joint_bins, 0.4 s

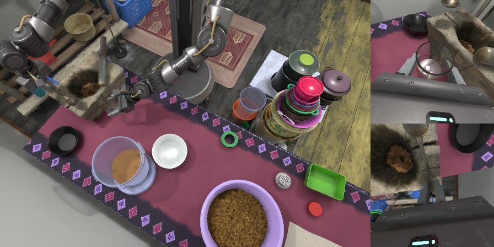R joints 55 -2 0 32 21 -87 74, 701 -265 887, 0 0 -100, 100 -7 0, 13. L joints 46 11 -79 54 -11 0 -131, 645 -30 816, 49 -69 -53, -82 -58 1, 69. Torso joints 850. Base. Camera 841 438 1614, -31 -15 -94, -43 90 0

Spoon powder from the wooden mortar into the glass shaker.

116 128 125 168 136 112 115 0 128 128 128 128 128 128 128 137 128 128 128 128
